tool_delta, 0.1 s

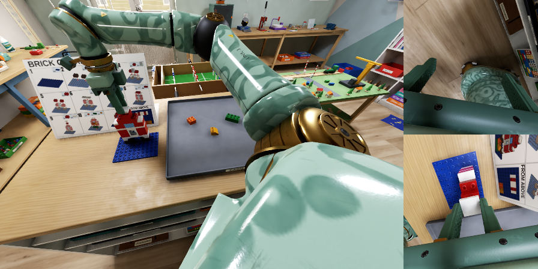R -264 255 373, 0 100 1, -19 -1 98, 30. L -350 561 -144, 0 100 0, 53 0 85, 110. Base. Head -58 46. Camera 1227, 0 72 69, 100 0 0

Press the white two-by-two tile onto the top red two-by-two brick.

R499500512500500500481 L500500500 B500500500
